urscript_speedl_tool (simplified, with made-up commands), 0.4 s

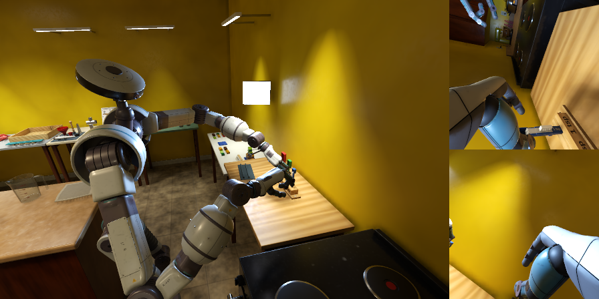R 234 517 729, 66 70 27, 64 -72 27, 19, tips 21 31 153, 23 86 155, 8 55 93. L 335 645 1101, 70 71 10, -21 7 97, 29, tips 22 -24 153, 22 -93 154, 9 -54 93. Base. Camera 818, -2 41 91, 100 5 0

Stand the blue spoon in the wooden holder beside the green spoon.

right: speedl(in_tool([0.000, 0.000, 0.000, 0.00, 0.00, 0.00]), a=5)
right: rq_move(214)
right: set_thumb([0.000, 0.000, 0.000])
right: set_index([0.000, 0.000, 0.000])
right: set_middle([0.000, 0.000, 0.000])
left: speedl(in_tool([-0.056, -0.008, -0.163, 0.00, 0.00, 0.00]), a=5)
left: rq_move(158)
left: set_thumb([0.000, 0.014, 0.000])
left: set_index([-0.001, -0.014, 0.000])
left: set_middle([0.000, 0.000, 0.000])
set_base([0.000, 0.000, 0.000])
